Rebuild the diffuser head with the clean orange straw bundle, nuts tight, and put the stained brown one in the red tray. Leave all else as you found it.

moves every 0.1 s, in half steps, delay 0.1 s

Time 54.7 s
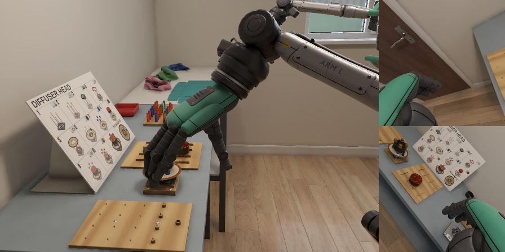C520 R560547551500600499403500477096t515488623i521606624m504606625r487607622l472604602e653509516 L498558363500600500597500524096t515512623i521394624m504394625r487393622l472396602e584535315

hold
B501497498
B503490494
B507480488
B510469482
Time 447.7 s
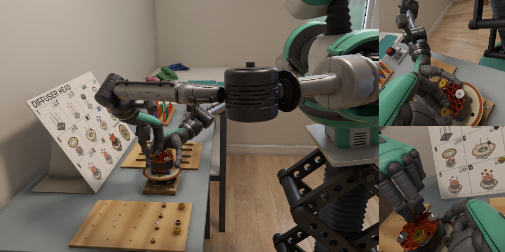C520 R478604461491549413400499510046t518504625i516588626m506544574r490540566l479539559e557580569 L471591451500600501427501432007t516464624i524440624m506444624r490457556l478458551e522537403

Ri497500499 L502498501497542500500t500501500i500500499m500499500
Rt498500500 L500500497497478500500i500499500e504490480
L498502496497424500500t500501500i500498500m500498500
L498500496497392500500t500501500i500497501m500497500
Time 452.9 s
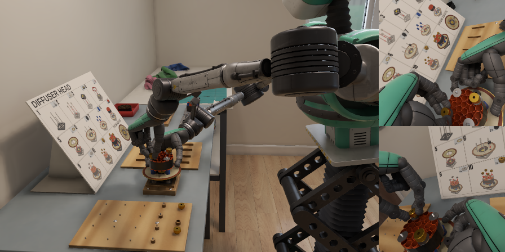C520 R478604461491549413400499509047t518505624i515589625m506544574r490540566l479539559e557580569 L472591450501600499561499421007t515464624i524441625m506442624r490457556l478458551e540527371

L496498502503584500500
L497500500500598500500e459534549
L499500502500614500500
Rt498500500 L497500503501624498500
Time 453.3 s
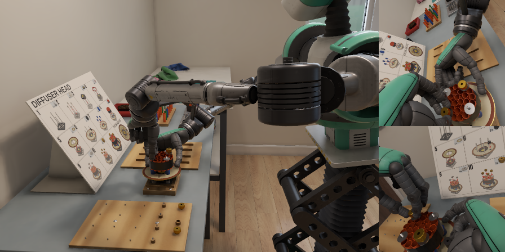C520 R478604461491549413400499509047t518505624i515589625m506544574r490540566l479539559e557579569 L472591450500600499499499400007t515464624i524441625m506442624r490457556l478458551e532534379

Rt498500500i499499501 L499502504501626498500e439516622
L499500504500626500500
L500498503500620500500t500491497i499506498
L500500503498578499500t500497499i500502499m500501500
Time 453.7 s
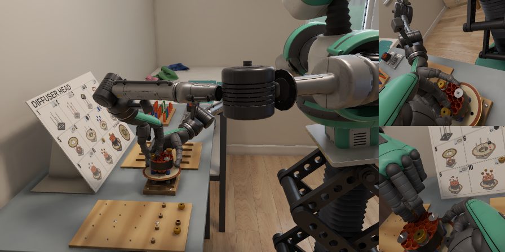C520 R478604461491549413400499509047t517505624i515589626m506544574r490540566l479539559e557580569 L471591451500600501429500429007t515464624i524441625m506442624r490457556l478458551e524537398

Ri498500499 L502500501497522500500t500501500i500499500m500499500
L500500497497460500500i500498500m500498500e508492457
Ri498501499 L498500496497412500500t500501500i500498500m500497500
L498500496497386500500t500501500i500497500m500497500
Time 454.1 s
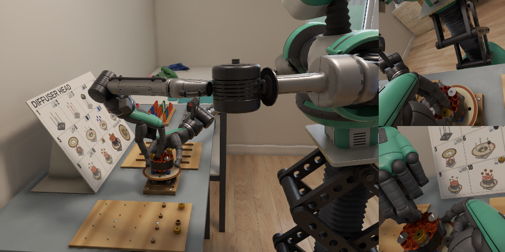C520 R478604461491549413400499509047t517504624i515589626m506544574r490540566l479539559e557580569 L471591451500600500420500440011t515466624i524439625m506441624r490457556l478458551e523537400

L500500497500378500500t500503500i500497500m500497500e553488372
L498498499502374501500r500500501
L500498500502374501500t500503500m500498501r500501502l500500503e563470401
L500498500502388501500t500502500m500498501r500502506l500501504
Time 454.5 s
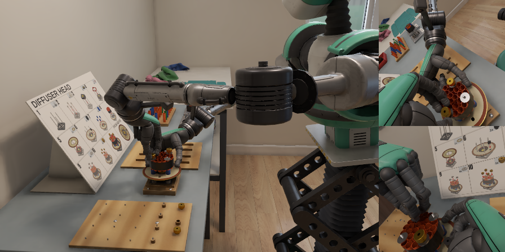C520 R478604461492549413400499509047t517505624i515589626m506544574r490540566l479539559e557579569 L471591450501600499494499400017t514469624i524436625m506438624r490457556l478458551e534533377

Ri498500499 L500498500503404503500t500502500m501498501r500501504l501503504e540454455
L500498500502414501500l501502505
Rt499500500 L501498498502420501500r500502503l500500503
L501500498500424500500i500499500m500499500r500502504l500500503
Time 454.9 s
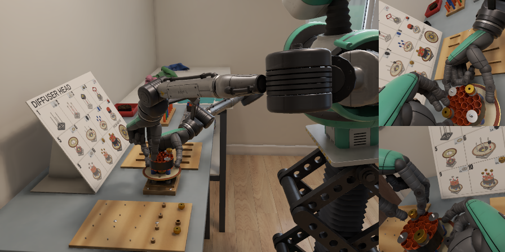C520 R478604461492549413400499509047t517505624i515589625m506544574r490540566l479539559e557579569 L472591450501600499558499419020t514471624i524436625m506436625r490459561l479461557e541524371

Re502500501 L500500500500424500500e502490501
L499500502500416500500r500500502e492526504
Ri498499501 L499500502500402500500r500499501l501500501e477530518
L497500500500392500500r500499501
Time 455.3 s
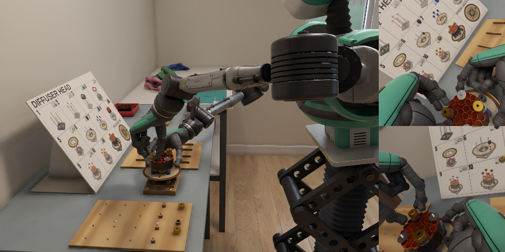C520 R478604461492549413400499509047t518505624i515589625m506544574r490540566l479539559e557579569 L472591450501600500593499463021t514471624i524435625m506435625r490461565l478461559e539525372

Ri497499501 L499500502497382500500r500499501
L497500500497376500500e444496589
L499500502497374500500e446492601
Ri498500499 L499502502497374500500e452494609
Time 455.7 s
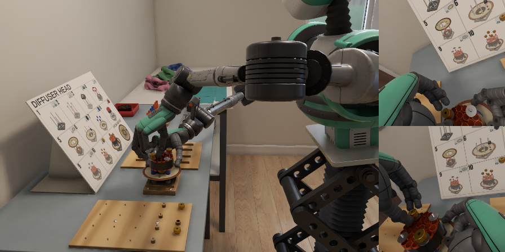C520 R478604461491549413400499509046t517505624i515589626m506544574r490540566l479539559e557579569 L471591450500600501589500545021t514471624i524435625m506435625r490460566l479461560e529525388

L502502501498374499500
L502502501498374499500e471500606
Rt499500499 L503504500498374496500e481482609
L502498501498374499500t501497500i500504500m500504500e488484605
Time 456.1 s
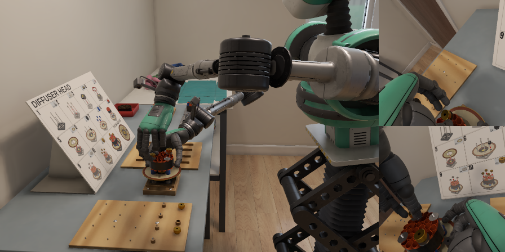C520 R478604461491549413400499509047t517505624i515589625m506544574r490540566l479539559e557580569 L472592450499600500522500598021t514471624i524435625m506435625r490460566l479461560e522523409

L500496503500374500500
Rt499500500 L500498503500392500500t501496500i500504500m500504500
L503502500500438497500t500497500i500504500m500504500e497524529
Ri498499500 Lt500501500i499500500m500501500
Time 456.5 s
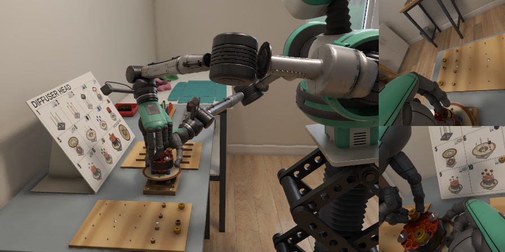C520 R478604461491549413400499509047t517505624i515589625m506544574r490540566l479539559e557580569 L472591451500600500449500586015t515469624i524439625m506439625r490460566l479461560e521527420

Lt501496499i499501499m500501499r500500499l500500499
Rt500500501 Lt501491497i499503499m500503498r500500497l500500497
Lt501487496i499505498m500504498
Lr500500497l501500497
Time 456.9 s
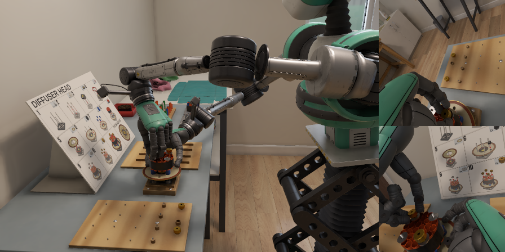C520 R478604461491549413400499509046t517505624i515589625m506544574r490540566l479539559e557580569 L472591451500600500442500582011t515467624i523441624m506442624r490460564l479461558e521527421

Rt499500500 L498500499500522500500t501488497i500504499m500504499r500500497l501499498
Rt498500500 L497500497500570500500l501499498
Ri498500500 L498498496500608500500r500500497l500500498e508456450
Rt497500500 L498498496500622500500i499505499l500500498
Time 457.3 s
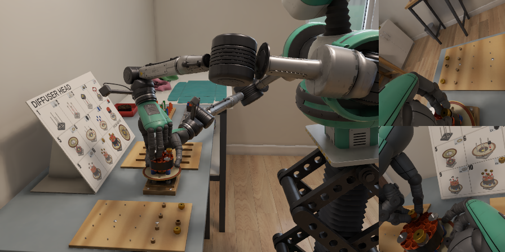C520 R478604461491549413400499509046t518505625i515589625m506544574r490540566l479539559e557580569 L472591451500600500470500596008t515466624i523442624m506443624r490460561l479460555e522523416

L498500496500624500500t501488496r500499497l500500498e519450427
Rt496500499 L495500496500626500500l500499498
L497498497501626498500e532464409
Rt495499499 L497500497501624498500r500499498l500499498
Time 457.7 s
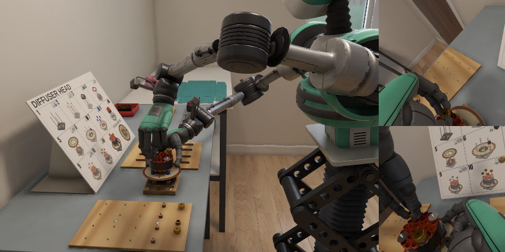C520 R478604461492549413400499509046t518505624i515589626m506544574r490540566l479539559e557579568 L472591451500600500555500583008t516466624i523443625m506443624r490459558l478459553e527514400

L497500497501624498500e544494396
L497500497502626501500e548504399
L497498497502620501500r499499499
L497498497503606500500
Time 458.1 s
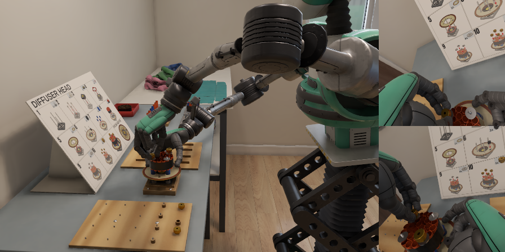C520 R478604461491549413400499509046t517505624i515589626m506544574r490540566l479539559e557580569 L472591451501600499598499520008t516466624i523442625m506444624r490459556l478459551e533514385

Rt496499500 L497500497503596500500e533516449
L496498499503588500500
L496498499502582501500
Rt497499500i499499499e501500498 L494498500503576500500e502550479
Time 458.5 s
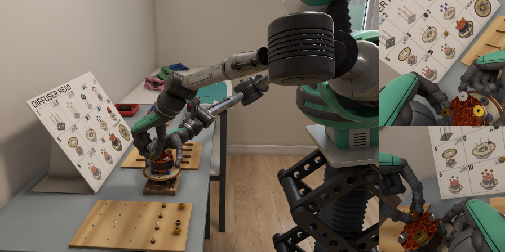C520 R478604461491549413400499509047t516505624i515589626m506544574r490540566l479539559e557580569 L472591450501600499584499445008t516465623i523441625m506443624r490458556l478459551e541518372

L496500502503578500500e494572485
Ri499500499 L497500500503582500500e486578498
Rt498500500 L497500500503586500500
L497502500501598498500t499490497r500499500
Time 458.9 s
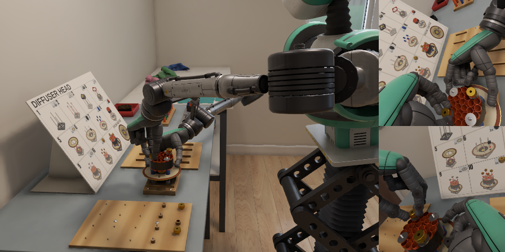C520 R478604461492549413400500509047t517505624i515589625m506544574r490540566l479539559e557579568 L472591450500600499548499412008t516465623i523441625m506443624r490458556l478459551e539529371

L497500500500612500500e448530568
Ri499499501 L499502502500622500500i499507497
L499502502500626500500
Rt498499501 L499502502501626498500e445508634
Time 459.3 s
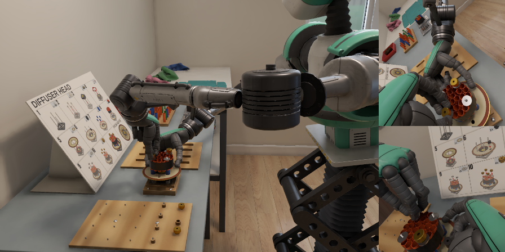C520 R478604461492549413400500509047t517505624i515589625m506544574r490540566l479539559e557580569 L471591450500600499473499404008t516465623i524441625m506443624r490457556l478459551e530536383

Ri498499500 L499500502498626499500i499506498
Rt499500500 L499498502497592500500t500495498i499503499m500502499
Lt500501500i499500500m500499500
Rt498500499 L500502497497478500500i500499500
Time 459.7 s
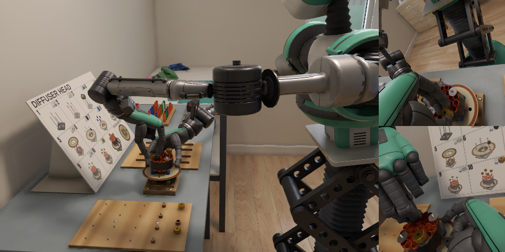C520 R478604461492549413400499509047t517505625i515589626m506544574r490540566l479539559e557580568 L471591451500600501412500453008t515465624i524441625m506443624r490457556l478459551e521538408

L500502497497424500500t500501500i500498500m500498500e514496418
L498500496498392499500t500501500i500498500m500497500
L500498497500378500500t500503500i500497500m500497500e546490371
L500498497502374501500
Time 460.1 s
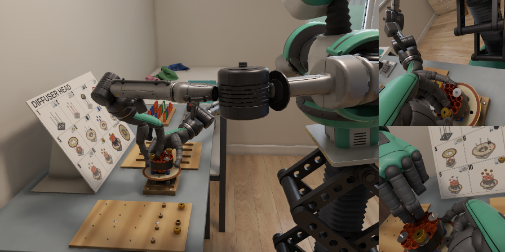C520 R478604461491549413400499509047t517505624i515589625m506544574r490540566l479539559e557580569 L471591451500600499446499416013t516467624i524439625m506440624r490457556l478459551e527537389

L500498497502374501500t500501500e563476394
L500498500502384501500t500501500i500499500m500497500r500502503l500500503
L500498500502400501500i500499501m500497501r500502507l500501503e544456448
Ri498499500 L502500501502412501500t500502501r500501505l501502506
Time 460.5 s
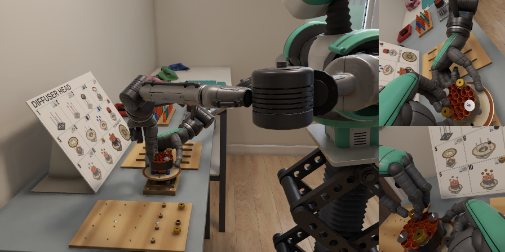C520 R478604461491549413400499509047t517505624i515589625m506544574r490540566l479539559e557579568 L471591450501600499527499404017t515469624i524437625m506437624r490458557l478459552e538531372

L500498500502418501500i500499501r500500503l500501503
Rt499500500 L500498500502422501500m500499500r500500502l500500503
L500500500500422500500i500499499r500500502l500500502
L500500500500418500500r500500502e494490510
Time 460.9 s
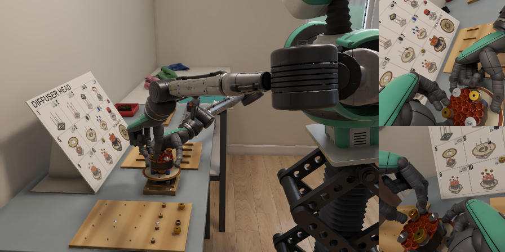C520 R478604461491549413400499509047t517504624i515589626m506544574r490540566l479539559e557580568 L471591450500600500575500434021t515471625i524436626m506435625r490459563l478460557e541523370

L497500500500410500500r500500502
L497500500500400500500r500500502l501500501e469492540
L497498500498390499500
Rt500501501 L499500502497380500500r500501501e446482588
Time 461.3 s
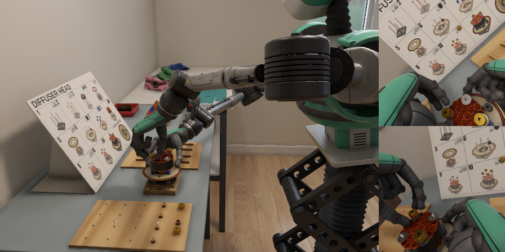C520 R478604461491549413400499509047t517504624i515589626m506544574r490540566l479539559e557580569 L472591450500600501600500494021t515471625i524435625m507435625r490459565l478460558e535522377

L499502502497376500500l500501501
L499500502497374500500e451500605
L500502500498374499500
L502500501498374499500e466522599
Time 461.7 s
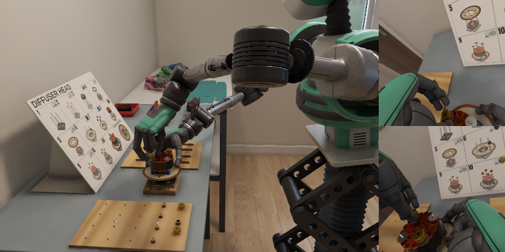C520 R478604461491549413400499509046t518505625i515589626m506544574r490540566l479539559e557580569 L471591450500600501576500565021t515471625i524435625m507435625r490460566l479461559e527521392

Rt499500499 L504504501498374499500e475512602
L503502503498374499500t500497499i500501500m500502500e485498602
L500498503498374499500t500494499i500503500m500504500e491508592
L500498503500380500500t500494500
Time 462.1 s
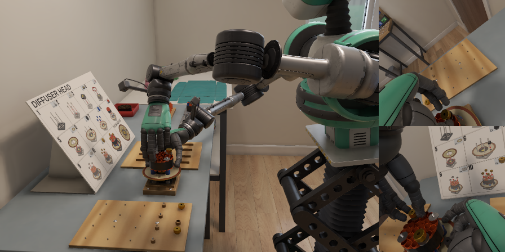C520 R478604461491549413400499509046t518505624i515589626m506544574r490540566l479539559e557580568 L472592450500600500486500599020t515470624i524435625m506436625r490460566l478461560e521524417

L500502500500420500500i500503500m500505500
L500502497500466500500t500502500i500504500m500504500
Ri498499499
Rt499500500 Lt500498499i500499500m499500500
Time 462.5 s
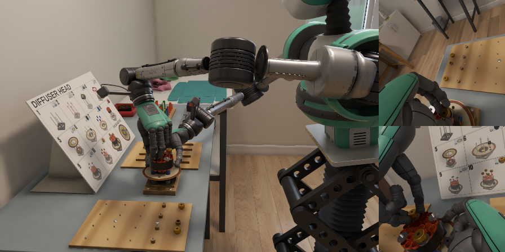C520 R478604461491549413400499509046t518505624i515589626m506544574r490540566l479539559e557580568 L472591451500600500442500581013t515468625i524440625m507441625r490460566l478461560e521528421

Lt501492499i499499500m500501499l501500499
Lt501490498i499500500m500502499r500500497l501500497
L500500500501506498500
L498500499501546498500t501491498i500502499m500503499r500500497
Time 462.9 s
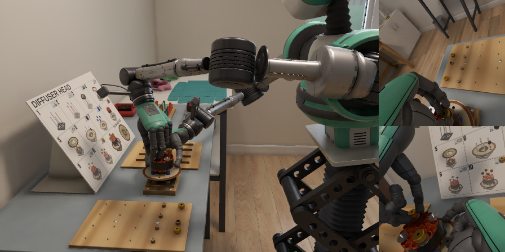C520 R478604461491549413400499509047t518505624i515589625m506544574r490540566l479539559e557580568 L472591451500600500442500582011t515466624i523440625m506441625r490460564l479461558e521528421

Ri497499500 L498498496500592500500t501491497i500502499r500500497l501500497e507456461
L498498496500618500500t501490497i500503499m500505498
Ri497499501 L498498496500624500500t500489496r500500497
L498498496500624500500t499487496m499505498r500499497l500500498e520456420
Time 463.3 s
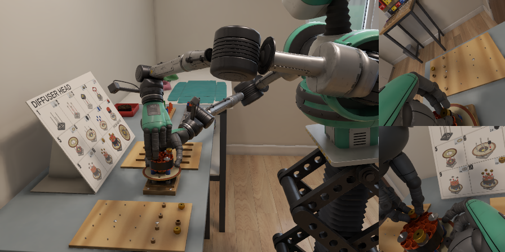C520 R478604461492549413400499509046t518505624i515589625m506544574r490540566l479539559e557580568 L472591451500600500503500600009t516465624i523441624m506442625r490460561l479461555e523520411

L498498496500624500500t499486495i499503499
Rt499500501i498499500 L498498496500624500500r500499497l500499498e535470406
L498498496500626500500
L498498496501626498500t498487496r500499498e547496398
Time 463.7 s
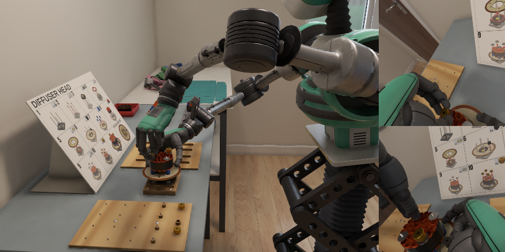C520 R478604461491549413400499509046t518505625i515588626m506544574r490540566l479539559e557579568 L472591451501600500579500561008t517464624i523441624m505443625r490459558l479461553e530513392

Rt499500500 L497498497503624500500
Rt498499499 L497498497502612501500r500499499l500499499e547514417
Ri499499499 L495496496502600501500
L497498497503592500500
